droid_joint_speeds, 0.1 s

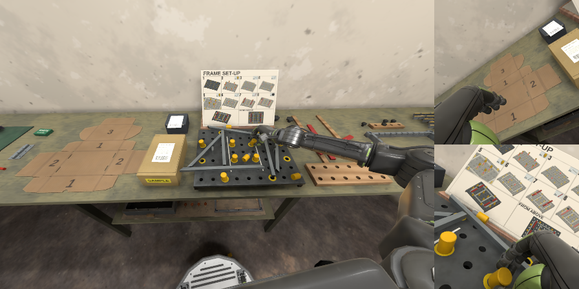R joints 73 64 -93 98 36 -28 70, 583 -290 894, 28 22 -94, 96 0 28, 19, tips 15 29 125, 25 64 126, 6 63 126, -10 40 66, -21 39 59. L joints 74 108 -35 121 104 -86 20, 303 431 1178, 0 0 -100, -100 0 0, 96, tips 15 12 123, 21 -106 124, 4 -106 125, -13 -107 122, -28 -104 102. Torso joints 419. Base. Head -10 45. Camera 101 -14 1391, 70 -12 -71, -18 -98 0

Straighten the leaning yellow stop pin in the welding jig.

[0.00, 0.00, 0.00, 0.00, 0.00, 0.00, 0.00, 0.96, 0.000, 0.075, -0.016, -0.008, -0.041, -0.008, 0.000, 0.014, -0.006, 0.000, 0.000, 0.000, 0.000, 0.000, 0.000, 0.00, 0.00, 0.00, 0.00, 0.00, 0.00, 0.00, 0.00, 0.000, 0.000, 0.000, 0.000, 0.000, 0.000, 0.000, 0.000, 0.000, 0.000, 0.000, 0.000, 0.000, 0.000, 0.000, 0.000, 0.000, 0.000, 0.00, 0.00, 0.00]
